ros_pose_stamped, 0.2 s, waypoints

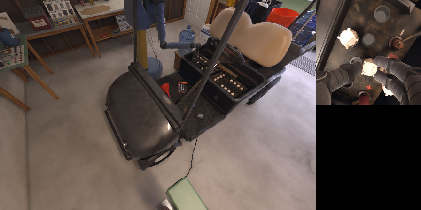R 436 -735 547, 0 0 -100, -90 -43 0, 20, tips 0 -22 175, 15 20 177, -15 21 177. Base. Camera -934 -1977 1822, 29 51 -81, 87 -50 0
pose: {position: {x: 0.4359, y: -0.7354, z: 0.5471}, orientation: {x: -0.846, y: 0.534, z: 0.001, w: 0.000}}
gripper: {position: 0.0202}
thumb: {thumb_x: 0.0000, thumb_y: -0.0219, thumb_z: 0.1754}
index: {index_x: 0.0152, index_y: 0.0202, index_z: 0.1771}
middle: {middle_x: -0.0152, middle_y: 0.0213, middle_z: 0.1775}
base: {forward: 0.0000, left: 0.0000, turn_left: 0.000}

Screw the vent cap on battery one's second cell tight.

pose: {position: {x: 0.4423, y: -0.7617, z: 0.5595}, orientation: {x: -0.792, y: 0.611, z: 0.001, w: 0.001}}
gripper: {position: 0.0055}
thumb: {thumb_x: 0.0000, thumb_y: 0.0007, thumb_z: 0.1657}
index: {index_x: 0.0152, index_y: 0.0035, index_z: 0.1711}
middle: {middle_x: -0.0152, middle_y: 0.0024, middle_z: 0.1706}
base: {forward: 0.0001, left: -0.0001, turn_left: 0.000}
